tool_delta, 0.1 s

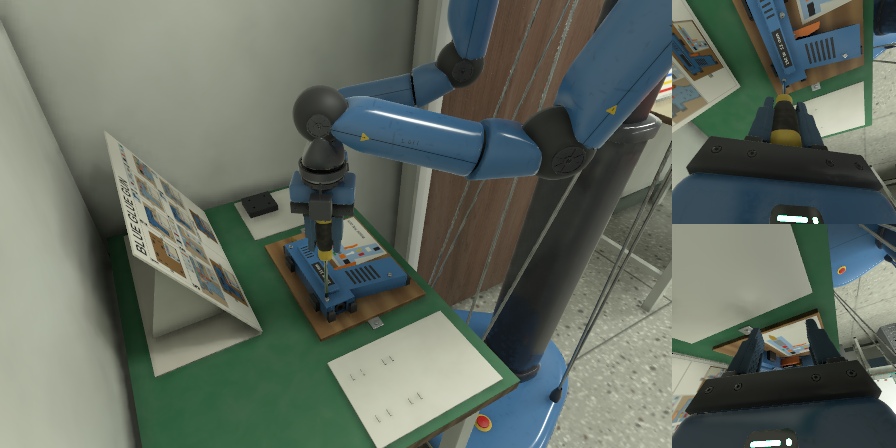R -17 605 842, 10 87 -49, 98 0 19, 60. L -23 464 538, 0 100 0, 100 0 -9, 30. Base. Camera 1432, -1 62 78, 100 1 0

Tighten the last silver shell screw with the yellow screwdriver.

R500500500 L500501500500500447470 B500500500
